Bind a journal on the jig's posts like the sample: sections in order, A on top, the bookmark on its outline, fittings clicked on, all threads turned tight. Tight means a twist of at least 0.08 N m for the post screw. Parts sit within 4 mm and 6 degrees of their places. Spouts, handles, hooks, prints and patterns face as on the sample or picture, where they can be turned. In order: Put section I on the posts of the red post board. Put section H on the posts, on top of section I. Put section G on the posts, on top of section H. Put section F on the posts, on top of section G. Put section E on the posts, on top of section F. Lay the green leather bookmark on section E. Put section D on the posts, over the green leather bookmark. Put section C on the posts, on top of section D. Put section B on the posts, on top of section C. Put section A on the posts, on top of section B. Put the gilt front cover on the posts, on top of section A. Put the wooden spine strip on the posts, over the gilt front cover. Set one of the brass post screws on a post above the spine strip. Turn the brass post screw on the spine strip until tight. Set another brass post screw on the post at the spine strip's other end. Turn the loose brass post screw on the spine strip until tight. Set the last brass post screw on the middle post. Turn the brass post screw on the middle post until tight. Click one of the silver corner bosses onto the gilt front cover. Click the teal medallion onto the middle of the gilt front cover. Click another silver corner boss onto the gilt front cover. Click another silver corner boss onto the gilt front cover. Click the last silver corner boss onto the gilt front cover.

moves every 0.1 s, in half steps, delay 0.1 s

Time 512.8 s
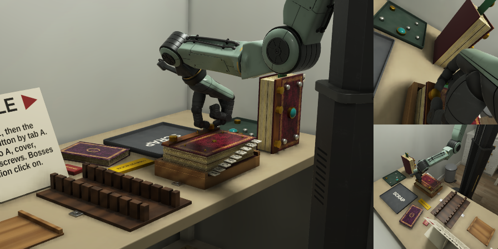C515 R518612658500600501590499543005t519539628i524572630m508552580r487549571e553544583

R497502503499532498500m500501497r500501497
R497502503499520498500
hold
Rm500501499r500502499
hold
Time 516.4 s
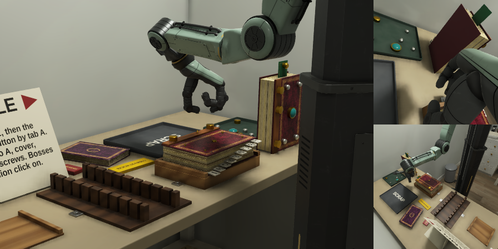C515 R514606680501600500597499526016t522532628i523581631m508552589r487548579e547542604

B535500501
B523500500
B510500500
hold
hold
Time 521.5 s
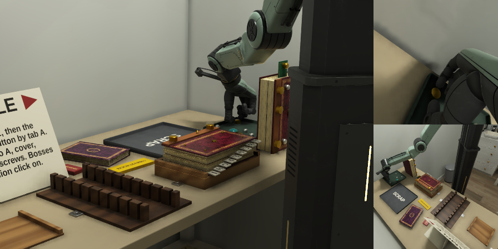C515 R544631753500600500564500577016t522532628i523581631m508552589r487548579e553543651

R483500480
R483500480
R487496485
R495482488
R505468493
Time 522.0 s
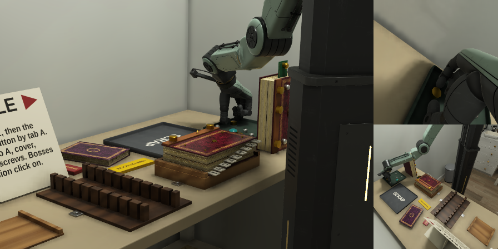C515 R540631748500600500564500577016t522532628i523581631m508552589r487548579e553547646

R515464495
R520470496
R514482498
hold
hold
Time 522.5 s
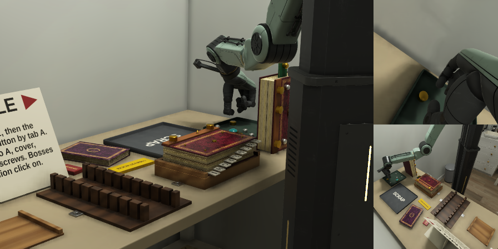C515 R543623747500600500564500577016t522532628i523581631m508552589r487548579e556551641

R500500500
R500502500
R495514507
R490528513
R490536513
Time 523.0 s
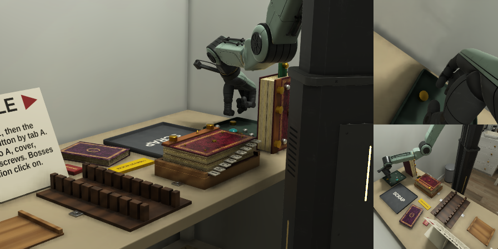C515 R542625747500600500564500577016t522532628i523581631m508552589r487548579e555550642

R494534508500502500500
R498528501
R500522500
R500512500
R500504500
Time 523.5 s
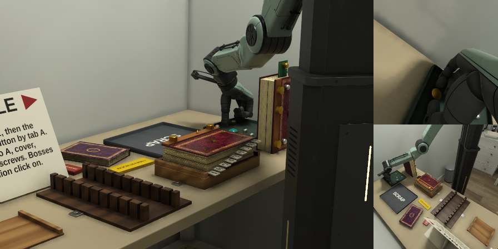C515 R541633749500600500565500576016t522532628i523580630m508552589r487548579e553546648

hold
hold
R500502500t500503500i500497500
R500500500t500505501i500496501
hold
Ri500495500
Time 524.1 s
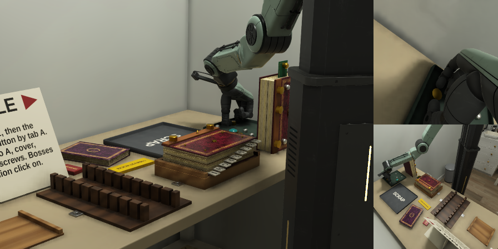C515 R541633749500600500565500576012t522534629i523578630m508552589r487548579e553546648

Rt501502500i501495500
Ri501495500
Rt500499498i500499499
Rt500502497i500497498m500500497r500501498
Rt501506497i501495497m500500496r500500496
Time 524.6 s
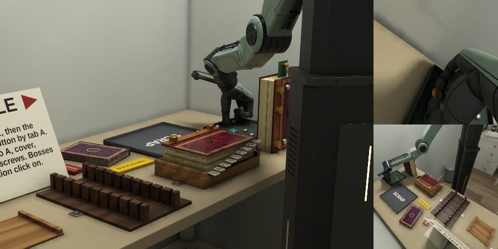C515 R541633749500600500565500576008t522536629i524574631m508552589r487548579e553546648

R500498500
R500488500t501506498i501494498m500500496r500500497
R499476498500498500500m500500496r500500497
R495462491500494500500i501494498m500500496r500500497
R490454479500488500500t500506498m500500496r500500497
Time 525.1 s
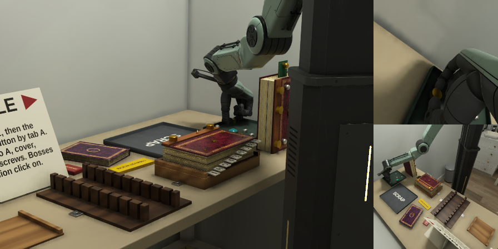C515 R541630749500600500564500577006t523537628i524573630m508552583r487548574e554548645

R484456466500478500500i501493497m500500496r500501497
R478462453500468500500
R475466443500462500500m500501497r500501497
R472464437500458500500
R470462431500456500500
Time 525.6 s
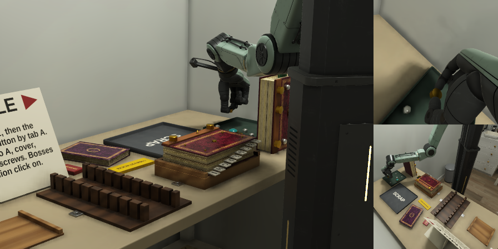C515 R535619737500600500541499591007t522537628i524573630m508553577r487550569e560559626

R468462425498452501500m500501499r500502499
R468464422497450500500
R471466420497452500500
R473466418498452501500
R474468417498450501500
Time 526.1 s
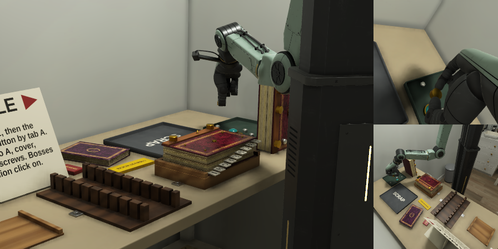C515 R528609718501600500502500600007t522537628i524573630m508554576r487552568e566564610

R474472414497450500500
R477474417497452500500
R478474422497452503500
R479476426497450503500
R482476429497450500500
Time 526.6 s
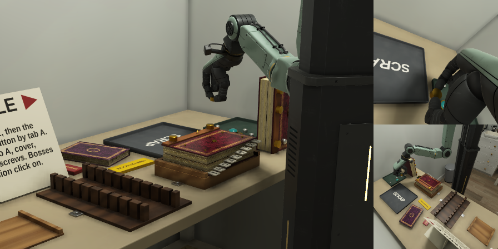C515 R521601696501600500457500590007t522537628i524573630m508554576r487552568e572566595

R484478435497452500500
R486480441498452501500
R487482445498450501500
R489482447498450501500
R490482451498454501500
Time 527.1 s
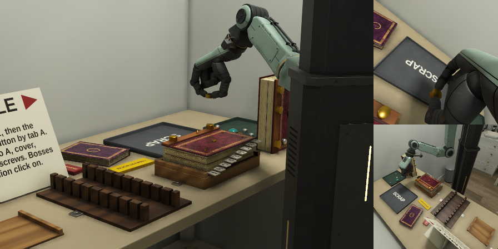C515 R517595678501600501421500561007t522537628i524573630m508554576r487552568e575566588

R491484455497458500500
R491488465497466500500
R495492478497478500500
R497496490497490500500
hold
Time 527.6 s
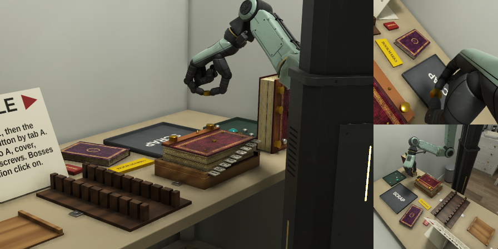C515 R515591667501600501405500531007t522537628i524573630m508554576r487552568e575566589

R500502500498500501500
R501500502498500501500
R500500500
B498500499
B490500491
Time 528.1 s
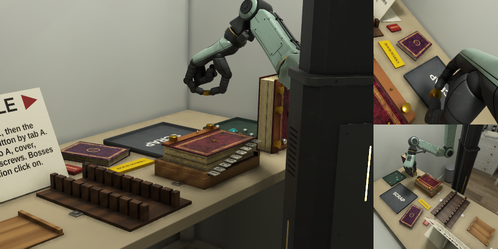C515 R515590667500600500405500530007t522537628i524573630m508554576r487552568e575566589

B477500477
R505498496 B465501463
B457502456
B457502457
B464501465
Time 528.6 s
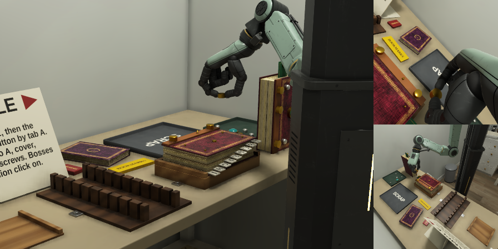C515 R527591659500600500408500539007t522537628i524573630m508554576r487552568e579566576

B476501477
hold
R496502507
hold
hold
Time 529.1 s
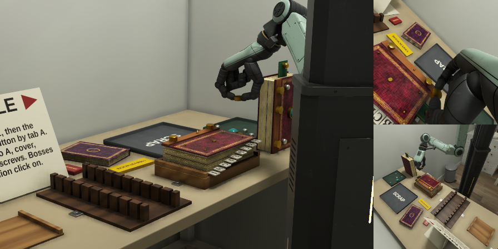C515 R535590651500600500411500546007t522537628i524573630m508554576r487552568e581566565

hold
R501498496t501506499r499500499
hold
hold
hold
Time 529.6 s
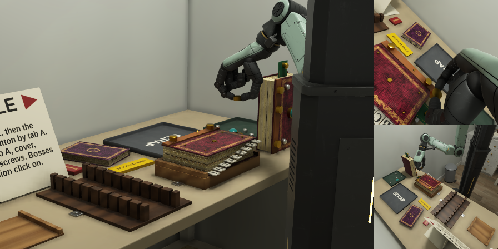C515 R535590651500600500411500546007t522537629i524573630m508554576r486552567e580566565

hold
R488504498500492500500
R473512501500482500500
R456522503500470500500
R443528502500460500500
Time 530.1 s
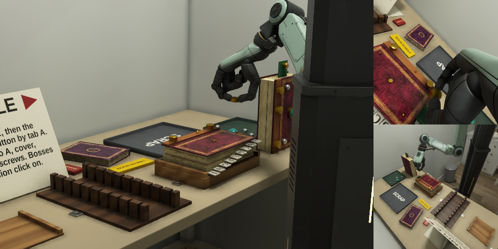C515 R532592652500600500408500540008t522537629i524573630m508554576r486552567e580566567

R437532504500456500500
R433532502499454502500
R436530502499454502500
R441528503500458503500
R455522501500468503500
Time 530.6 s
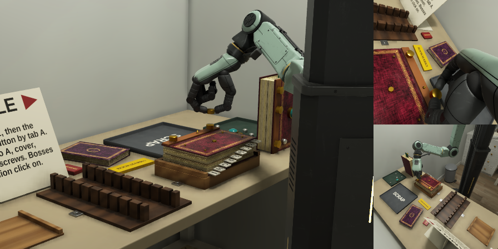C515 R515600652501600500400501500008t522537629i524573630m508554576r486552567e575565581

R470514501502480501500
R486506501502490501500
hold
hold
hold
